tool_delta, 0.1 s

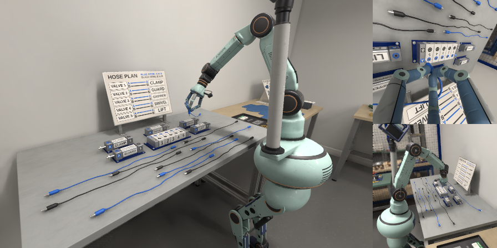R 24 294 1035, -46 82 -33, -81 -54 -22, 6, tips 0 -19 146, 7 -1 141, -7 -1 141. Base. Camera 1321, 1 36 93, 100 -3 0

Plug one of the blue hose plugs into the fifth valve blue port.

R486531536491494487501t500502499i487497492m514497491 B500500500
